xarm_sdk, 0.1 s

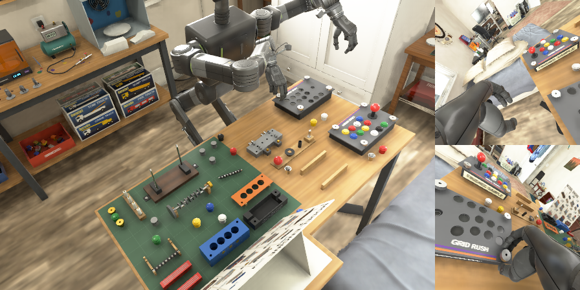R 322 71 865, 0 -1 -100, 95 -32 0, 31, tips 14 24 125, 24 69 126, 6 70 126, -10 42 59, -22 41 52. L 407 381 993, 0 0 -100, -99 -16 0, 32, tips 15 -23 124, 24 -70 125, 6 -70 126, -10 -40 66, -21 -39 60. Base. Camera 1110 -813 1735, -59 39 -70, 63 77 -10
right.set_servo_cartesian([322.2, 71.2, 864.9, 179.9, 0.3, 71.4])
right.set_gripper_position(278)
right.move_thumb(14.4, 23.5, 124.7)
right.move_index(24.1, 69.4, 125.5)
right.move_middle(6.3, 70.4, 125.9)
right.move_ring(-9.6, 42.0, 58.8)
right.move_little(-21.9, 40.7, 52.5)
left.set_servo_cartesian([406.7, 381.0, 992.8, 179.9, 0.3, -80.9])
left.set_gripper_position(280)
left.move_thumb(14.6, -23.4, 124.3)
left.move_index(24.0, -69.8, 125.4)
left.move_middle(6.0, -70.4, 125.7)
left.move_ring(-10.3, -40.3, 65.8)
left.move_little(-21.3, -38.7, 59.8)
base.move(0.0, 0.0, 0.0)

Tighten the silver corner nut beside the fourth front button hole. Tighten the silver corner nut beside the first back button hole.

right.set_servo_cartesian([322.4, 71.1, 865.0, 179.9, 0.2, 71.4])
right.set_gripper_position(287)
right.move_thumb(15.4, 23.6, 124.7)
right.move_index(23.8, 70.5, 125.5)
right.move_middle(6.3, 70.7, 125.9)
right.move_ring(-9.7, 40.6, 63.7)
right.move_little(-22.1, 40.6, 55.4)
left.set_servo_cartesian([407.0, 380.8, 992.7, 179.9, 0.3, -80.9])
left.set_gripper_position(284)
left.move_thumb(14.8, -23.5, 124.3)
left.move_index(24.0, -69.2, 125.5)
left.move_middle(5.9, -70.2, 125.6)
left.move_ring(-10.3, -40.3, 66.0)
left.move_little(-21.0, -38.7, 59.8)
base.move(0.0, -0.2, 0.0)
